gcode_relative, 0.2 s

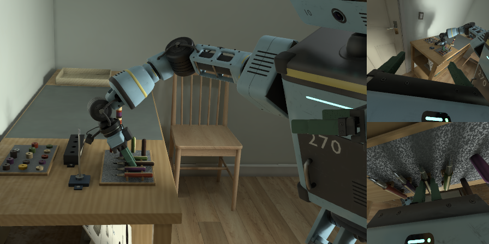R 285 -619 28, -43 26 -86, -52 -85 0, 14. L 405 109 393, 21 -95 -23, -98 -21 -5, 110. Base. Camera 1001 497 587, -61 -74 -30, -78 62 6

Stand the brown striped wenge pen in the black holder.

T1 G91 G1 X0.5 Y-1.3 Z11.3 A-0.6 B-0.3 C0.0 S0.0
